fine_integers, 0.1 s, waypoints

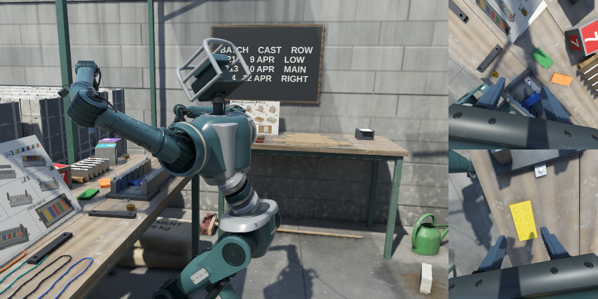R 411 -317 89, 0 -1 -100, 96 29 0, 62. L 401 267 277, 0 0 -100, 79 -62 0, 64. Base. Camera -571 1148 475, 44 -88 -21, -89 -45 2
41118,-31720,8891,18698,25166,-124,6200,40125,26725,27746,28248,13699,-100,6378,0,0,0

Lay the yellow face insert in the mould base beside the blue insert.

41143,-31664,8983,18675,25175,-133,6200,40160,26696,27731,28184,13900,-108,6378,-61,28,4
